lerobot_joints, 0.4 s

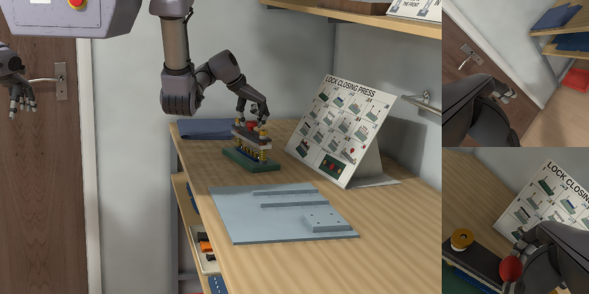R joints 17 -2 82 -33 -79 57, 543 -336 130, -1 1 -100, 55 -83 -1, 34, tips 13 23 124, 23 73 125, 5 71 125, -12 41 57, -27 39 52. L joints -34 33 137 11 -64 26, 319 341 175, 0 0 -100, -100 0 0, 96, tips 15 12 123, 26 -105 124, 5 -106 125, -16 -106 122, -40 -102 103. Torso joints 605. Base. Camera -1368 -649 589, 94 20 -27, 21 -98 1
{"right_j1.pos": 17.3, "right_j2.pos": -2.4, "right_j3.pos": 81.5, "right_j4.pos": -32.8, "right_j5.pos": -79.0, "right_j6.pos": 57.4, "right_grip.pos": 36, "right_thumb_x.pos": 13.2, "right_thumb_y.pos": 22.7, "right_thumb_z.pos": 124.1, "right_index_x.pos": 22.9, "right_index_y.pos": 73.2, "right_index_z.pos": 124.5, "right_middle_x.pos": 5.0, "right_middle_y.pos": 71.0, "right_middle_z.pos": 124.8, "right_ring_x.pos": -11.6, "right_ring_y.pos": 41.3, "right_ring_z.pos": 57.2, "right_little_x.pos": -27.4, "right_little_y.pos": 38.8, "right_little_z.pos": 52.0, "left_j1.pos": -33.9, "left_j2.pos": 32.7, "left_j3.pos": 136.8, "left_j4.pos": 11.2, "left_j5.pos": -63.5, "left_j6.pos": 26.1, "left_grip.pos": 100, "left_thumb_x.pos": 15.0, "left_thumb_y.pos": 12.0, "left_thumb_z.pos": 123.1, "left_index_x.pos": 25.9, "left_index_y.pos": -105.4, "left_index_z.pos": 124.4, "left_middle_x.pos": 5.0, "left_middle_y.pos": -106.2, "left_middle_z.pos": 125.3, "left_ring_x.pos": -16.1, "left_ring_y.pos": -106.4, "left_ring_z.pos": 121.7, "left_little_x.pos": -39.7, "left_little_y.pos": -102.0, "left_little_z.pos": 103.2, "t1.pos": 605.0, "forward.pos": 0.0, "left.pos": 0.0, "turn_left.pos": 0.0}

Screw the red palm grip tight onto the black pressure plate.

{"right_j1.pos": 32.4, "right_j2.pos": -4.2, "right_j3.pos": 56.8, "right_j4.pos": -39.2, "right_j5.pos": -99.5, "right_j6.pos": 103.3, "right_grip.pos": 20, "right_thumb_x.pos": 17.6, "right_thumb_y.pos": 40.9, "right_thumb_z.pos": 120.0, "right_index_x.pos": 22.1, "right_index_y.pos": 68.7, "right_index_z.pos": 123.9, "right_middle_x.pos": 5.0, "right_middle_y.pos": 66.1, "right_middle_z.pos": 123.9, "right_ring_x.pos": -11.5, "right_ring_y.pos": 41.7, "right_ring_z.pos": 56.8, "right_little_x.pos": -27.4, "right_little_y.pos": 39.8, "right_little_z.pos": 51.2, "left_j1.pos": -33.6, "left_j2.pos": 32.4, "left_j3.pos": 136.8, "left_j4.pos": 11.4, "left_j5.pos": -63.8, "left_j6.pos": 25.8, "left_grip.pos": 100, "left_thumb_x.pos": 15.0, "left_thumb_y.pos": 12.0, "left_thumb_z.pos": 123.1, "left_index_x.pos": 25.9, "left_index_y.pos": -105.4, "left_index_z.pos": 124.4, "left_middle_x.pos": 5.0, "left_middle_y.pos": -106.2, "left_middle_z.pos": 125.3, "left_ring_x.pos": -16.1, "left_ring_y.pos": -106.4, "left_ring_z.pos": 121.7, "left_little_x.pos": -39.7, "left_little_y.pos": -102.0, "left_little_z.pos": 103.2, "t1.pos": 604.8, "forward.pos": -0.1, "left.pos": -0.1, "turn_left.pos": 0.0}
